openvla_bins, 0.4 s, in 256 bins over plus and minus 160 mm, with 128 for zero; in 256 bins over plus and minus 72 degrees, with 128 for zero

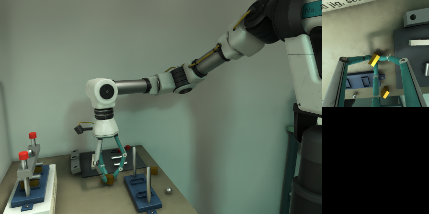R -177 234 798, 2 98 17, 32 -17 93, 20, tips 0 -19 199, 12 9 198, -12 9 198. Base. Camera 416, 0 -98 -21

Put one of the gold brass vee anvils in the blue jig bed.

143 67 113 125 112 127 7 128 128 128 128 128 128 128 128 128 128 128 128
